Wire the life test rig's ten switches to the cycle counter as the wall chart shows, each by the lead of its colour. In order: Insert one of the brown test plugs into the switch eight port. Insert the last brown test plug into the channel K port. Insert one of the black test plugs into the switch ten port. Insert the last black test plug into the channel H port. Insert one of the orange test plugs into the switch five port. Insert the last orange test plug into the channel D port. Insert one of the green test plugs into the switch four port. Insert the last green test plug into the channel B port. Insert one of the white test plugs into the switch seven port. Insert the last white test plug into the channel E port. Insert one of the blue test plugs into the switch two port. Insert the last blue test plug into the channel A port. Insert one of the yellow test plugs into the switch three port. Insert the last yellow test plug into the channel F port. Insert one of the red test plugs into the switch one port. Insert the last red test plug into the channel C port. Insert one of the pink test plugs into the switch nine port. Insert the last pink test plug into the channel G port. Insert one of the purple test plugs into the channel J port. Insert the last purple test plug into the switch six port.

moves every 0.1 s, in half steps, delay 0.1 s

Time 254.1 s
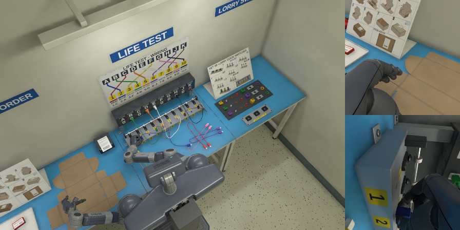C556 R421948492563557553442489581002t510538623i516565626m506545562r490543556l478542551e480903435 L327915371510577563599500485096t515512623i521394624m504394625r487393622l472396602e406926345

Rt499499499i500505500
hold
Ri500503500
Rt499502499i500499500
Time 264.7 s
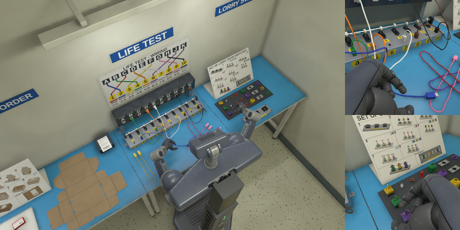C556 R597916533439576521532500595012t515528624i515566625m507543574r490540566l479539560e594926443 L490931469566574512524494403011t515472625i515435625m506456574r490460566l478461560e483930372

L577548547510516507500
L548556531507508504500
L521560513
L506550503
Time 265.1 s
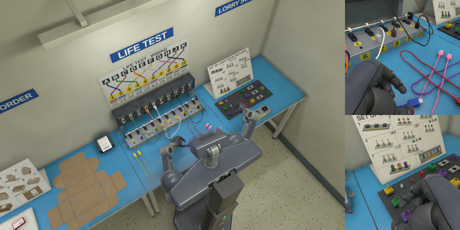C556 R597917533439576521532500595012t515528624i515566625m507543574r490540566l479539560e594926443 L505942478564577508514499401011t515472625i515434625m506456574r490460566l478461560e481930375

L500534500
L497518497
L497506497
hold
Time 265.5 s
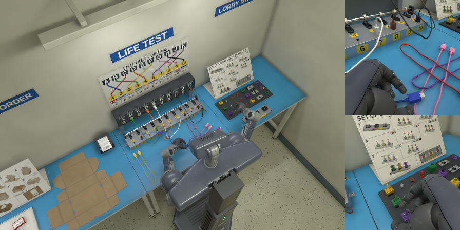C556 R597916533439576521532500595012t515528624i515566625m507543574r490540566l479539560e594926443 L505949478564577509514500401011t515472625i515434625m506456574r490460566l478461560e483930372

hold
hold
hold
L497498497
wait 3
L513504507500504497500
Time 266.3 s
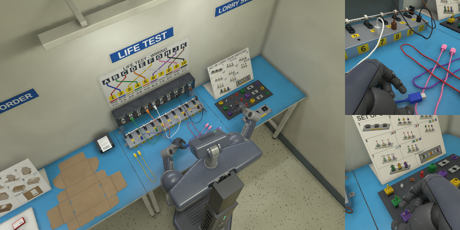C556 R597916533439576521532500595012t515528624i515566625m507543574r490540566l479539560e594926443 L505949478564577509515500401011t515472625i515434625m506456574r490460566l478461560e483930372

L524510515501508496500
L526518517501508496500
L520524511501504496500
L513524504
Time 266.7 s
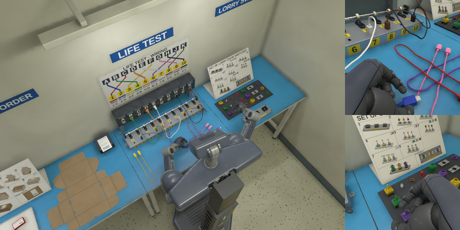C556 R597916533439576521532500595012t515528624i515566625m507543574r490540566l479539560e594926443 L509951481566575507510500401011t515472625i515434625m506456574r490460566l478461560e481930375

L504520499
L500516497
L499512499
hold
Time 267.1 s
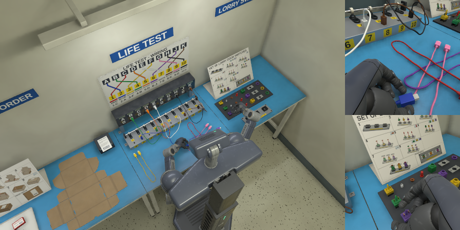C556 R597916533439576521532500595012t515528624i515566625m507543574r490540566l479539560e594926443 L510956482567574507510500400011t515472625i515434625m506456574r490460566l478461560e481930375

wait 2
L500500497
Lt500495500i500503500
Lt500494500i500505500
Lt500494500i500505500
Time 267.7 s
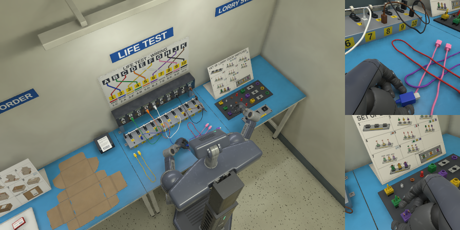C556 R597916533439576521532500595012t515528624i515566625m507543574r490540566l479539560e594926443 L510957482567574507510500400010t515471625i515436626m506456574r490460566l478461560e481930375

Lt499493499i500506500
Lt499495499i500504500
Lt500491498i501507498m500500499r500500499l501500499
Lt500483495i502514495m500500497r500500497l501500497
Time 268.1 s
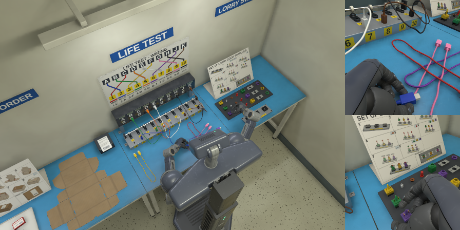C556 R597916533439576521532500595012t515528624i515566625m507543574r490540566l479539560e594926443 L510956482567574507510500400006t516469625i515440626m506456574r490460566l478461560e481930375

Lt501478493i503519493
Lm500500497r500500497
Lm500500497r500500497l500500498
Lm500500497l501500498
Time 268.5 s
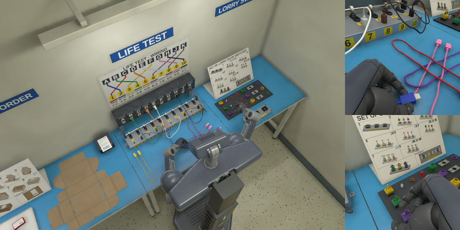C556 R597916533439576521532500595012t515528624i515566625m507543574r490540566l479539560e594926443 L510957482567574506510500400004t516468625i516442626m506456571r490460563l479461557e481930375

Lm500500497r500500497l501499498
Lm500500497r500500497l500499498
hold
L499492499m500500497r500499497l500500498
L499480499
L493474507500486500500m500500497l500499498
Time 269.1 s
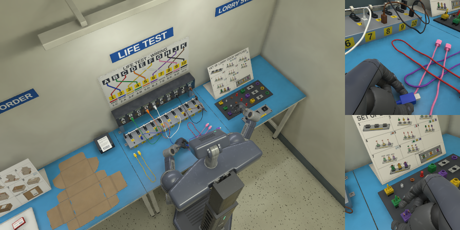C556 R597916533439576521532500595012t515528624i515566625m507543574r490540566l479539560e594926443 L510956482567574506510500400004t515468625i516441626m506456567r490460558l479460553e481930375

L489476514500470500500
L489486517500456500500t502479493m500499498r499499499
L489494517499448501500
L489498514499444501500
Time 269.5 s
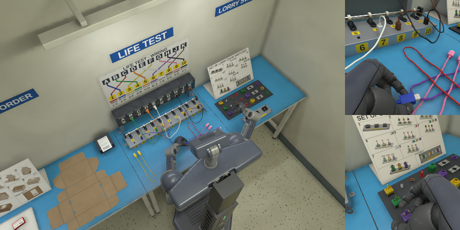C556 R597916533439576521532500595012t515528624i515566625m507543574r490540566l479539560e594926443 L508952485564574520530499405004t515468625i516441626m506456564r490459557l478459552e482930373

L490500513500442500500r500498499
L492500511500442500500
L492500511500444500500
L490500513500442500500
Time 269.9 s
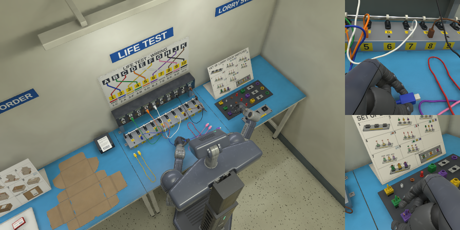C556 R597916533439576521532500595012t515528624i515566625m507543574r490540566l479539560e594926443 L506952489549575544567498426004t515468625i516441626m507455563r490457556l478459551e483930371

L492500514499442501500
L493500513499442501500
L492500514500442500500
L492500514500442500500
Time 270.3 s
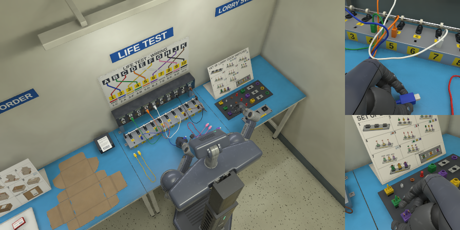C556 R597916533439576521532500595012t515528624i515566625m507543574r490540566l479539560e594926443 L503952493526576560592499462004t515468625i516441626m507455563r490457556l478459551e482930383

L492500514499442501500
L492500517499444501500
L492500517499444501500
L490500518497444500500
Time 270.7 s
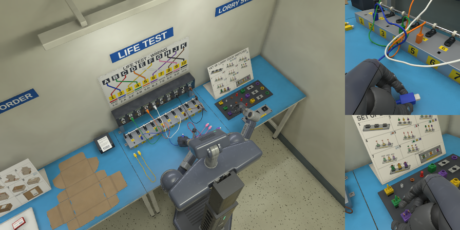C556 R597916533439576521532500595012t515528624i515566625m507543574r490540566l479539560e594926443 L500953498497576565600499505004t515468625i516441626m507455563r490457556l478459551e487924401

L489502523499444499500
L482502530500454500500
L476504536499466501500
L471506538499482499500
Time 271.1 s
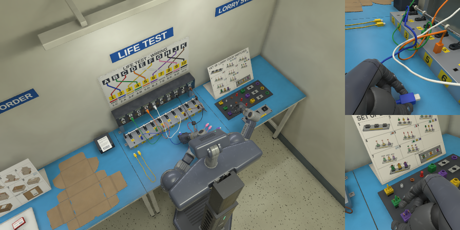C556 R597916533439576521532500595012t515528624i515566625m507543574r490540566l479539560e594926443 L497953503471576558590500544004t515468625i516441626m507455563r490457556l478459551e498912419

L469506540
L472508534
L482508524500500500500
L489508514
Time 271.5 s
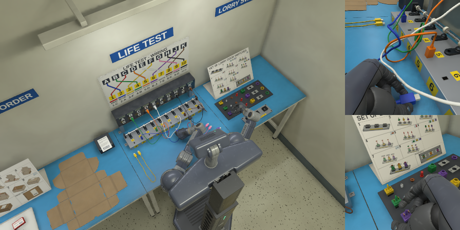C556 R597916533439576521532500595012t515528624i515566625m507543574r490540566l479539560e594926443 L490955513467576555586500552004t515468625i516441626m507455563r490457556l478459551e503900429

L493504507
L496502501
hold
hold
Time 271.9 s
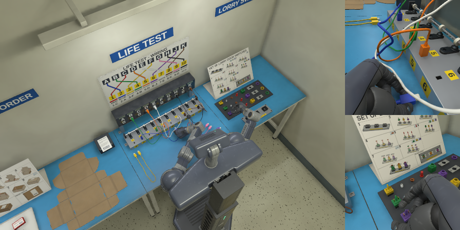C556 R597916533439576521532500595012t515528624i515566625m507543574r490540566l479539560e594926443 L489956515466576555585500552004t515467625i516441626m507455563r490457556l478459551e505894433

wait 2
Li503518493
Lt501484495i502513495m500501502r500501502l500500501
Lt501495498i501503498m500503504r500502506l500500503
Lt500503499i500495499m500501509r500502505l500501505
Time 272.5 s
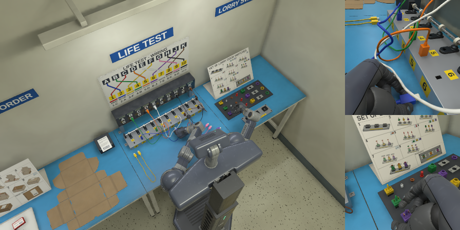C556 R597916533439576521532500595012t515528624i515566625m507543574r490540566l479539560e594926443 L489956515467576555586500552004t515467625i516441626m507455563r490457556l478459551e505894433

Lt500505500i500494500m500500506r500502507
Lt499506500i499494500m500500504r500501505
Lm500500502r500501504l500500502
Lt499504500i499499500m500500502r500500502
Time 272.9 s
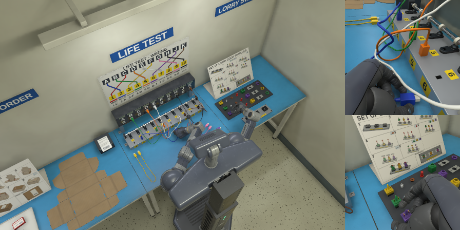C556 R597916533439576521532500595012t515528624i515566625m507543574r490540566l479539560e594926443 L489957515467577555586500552010t516470624i516435625m507456571r490460564l478460556e505894433

Lm500500502
Li500501500m500500502l501501502
hold
hold
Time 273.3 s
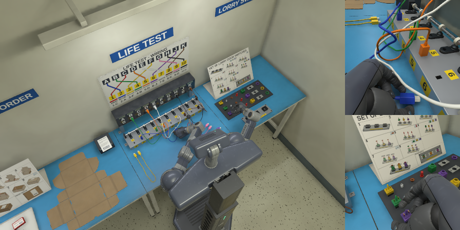C556 R597916533439576521532500595012t515528624i515566625m507543574r490540566l479539560e594926443 L489957515467577555586500552013t515473624i515433625m507457573r490460566l478460558e505894433

hold
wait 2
Lt499500500
hold
hold
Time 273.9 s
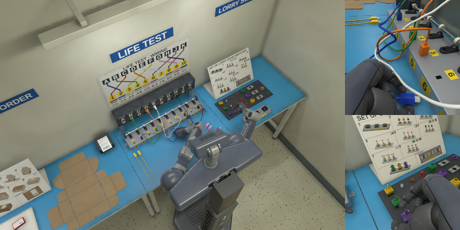C556 R597916533439576521532500595012t515528624i515566625m507543574r490540566l479539560e594926443 L489957515467576555586500552013t515473624i515434625m507457574r490460566l479460559e505894433

L501492490
L507484482
L512480473t500499500
L519478463
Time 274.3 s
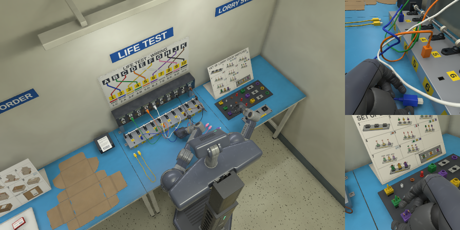C556 R597916533439576521532500595012t515528624i515566625m507543574r490540566l479539560e594926443 L490955513467577555586500552013t514473624i515434625m507457574r490460566l479460559e503898430

L528474452
L533470443
L529454453e488524477
L518440470
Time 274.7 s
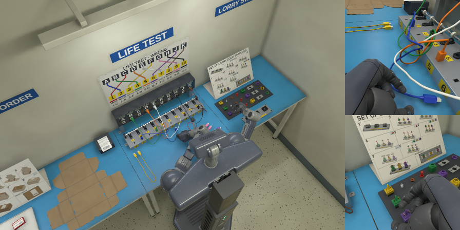C556 R597916533439576521532500595012t515528624i515566625m507543574r490540566l479539560e594926443 L496948502467577555586500551012t515472624i515434625m507457574r490460566l479460559e500909422

L501434496
L486438520
L475458540
L469484546
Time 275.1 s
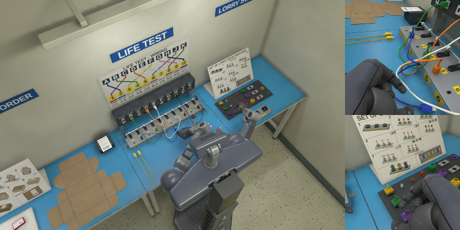C556 R597916533439576521532500595012t515528624i515566625m507543574r490540566l479539560e594926443 L496935504467577555586500552012t515472624i515434625m507457574r490460566l479460559e498908423

L472498537
L480504526
L490504513
hold
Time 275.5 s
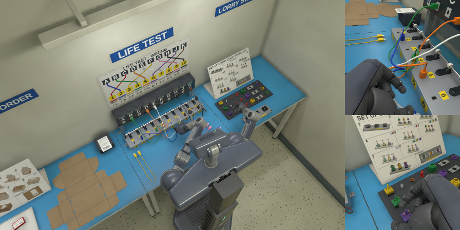C556 R597916533439576521532500595012t515528624i515566625m507543574r490540566l479539560e594926443 L491935512466577555586500552012t515472624i515434625m507457574r490460566l479460559e498902429

hold
L490502504500512500500
L482508513500526500500
L478516514500538500500
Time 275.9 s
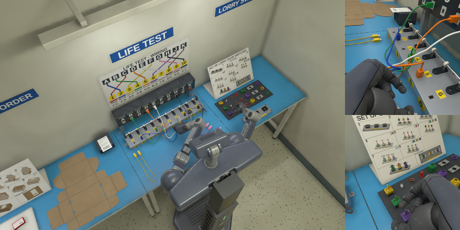C556 R597916533439576521532500595012t515528624i515566625m507543574r490540566l479539560e594926443 L490936514470577557589500546012t515472624i515434625m507457574r490460566l479460559e497903428

L480524512500544500500
L490534502501536499500
L501540493503524500500
L510536484501512501500
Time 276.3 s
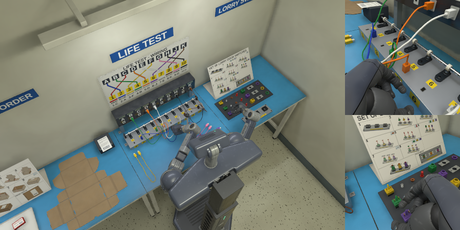C556 R597916533439576521532500595012t515528624i515566625m507543574r490540566l479539560e594926443 L487942516488577563598500520012t515472624i515434625m507457574r490460566l479460559e488913420

L514530480
L513524481
L508516486
L503508491
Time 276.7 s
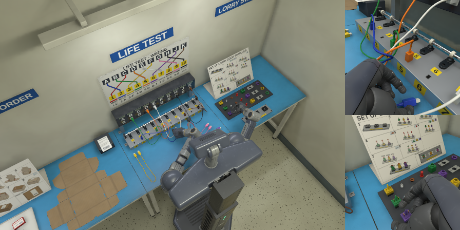C556 R597916533439576521532500595012t515528624i515566625m507543574r490540566l479539560e594926443 L490949513489577563599500516012t515472624i515434625m507457574r490460566l479460559e488916415

hold
hold
hold
L494496500501500484500
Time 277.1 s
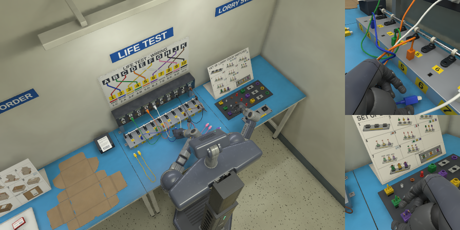C556 R597916533439576521532500595012t515528624i515566625m507543574r490540566l479539560e594926443 L490950512489577563599500517012t515472624i515434625m507457574r490460566l479460559e488917415

L489496503501502470500
L484496504502504466500
L486498503504502465500
L489498503504502465500
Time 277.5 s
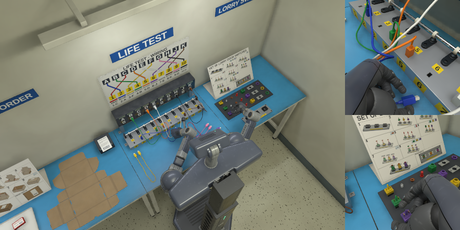C556 R597916533439576521532500595012t515528624i515566625m507543574r490540566l479539560e594926443 L489949513507576564597479515012t515472624i515434625m507457574r490460566l479460559e485918413

L489498503502504466500
L489502503503504469500
L492508503503502472500
L494518500501500482500
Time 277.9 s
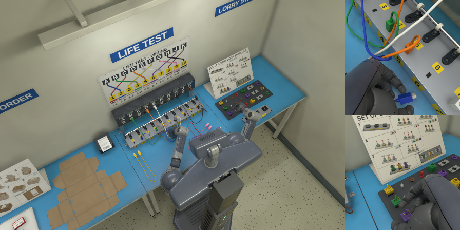C556 R597916533439576521532500595012t515528624i515566625m507543574r490540566l479539560e594926443 L487950515527571565588455513012t515472624i515434625m507457574r490460566l479460559e483920410

L497522497
L499520496
L500514497
hold
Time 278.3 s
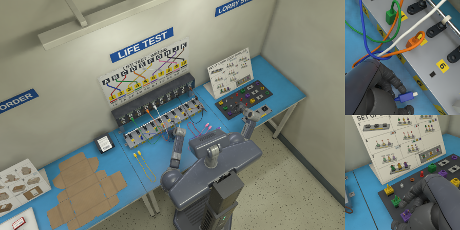C556 R597916533439576521532500595012t515528624i515566625m507543574r490540566l479539560e594926443 L487954515531569565586450513012t515472624i515434625m507457574r490460566l479460559e482920409

hold
hold
L500502497499498513500
L503502497499496527500
